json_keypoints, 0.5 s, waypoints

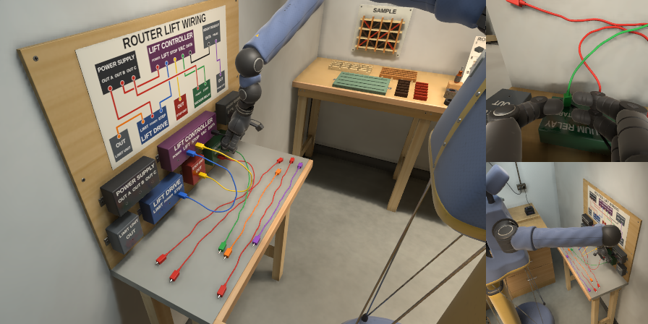R 788 -241 117, 31 -12 -94, 4 99 -11, 12, tips 0 -17 156, 15 18 158, -15 18 158. Base. Camera 335 681 768, 33 -74 -58, -91 -40 0
{"arm": {"points": [750.2, -226.9, 230.6, 787.0, -256.9, 119.2, 788.2, -224.7, 115.7], "thumb": [0.0, -17.0, 155.5], "index": [15.2, 17.6, 157.9], "middle": [-15.2, 18.1, 157.8]}, "base": [0.0, 0.0, 0.000]}

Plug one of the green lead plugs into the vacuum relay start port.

{"arm": {"points": [679.9, -215.0, 320.9, 715.8, -251.4, 209.9, 717.3, -205.6, 205.0], "thumb": [0.0, -25.0, 158.7], "index": [15.2, 22.6, 159.9], "middle": [-15.2, 22.6, 159.8]}, "base": [-0.3, 0.0, 0.000]}
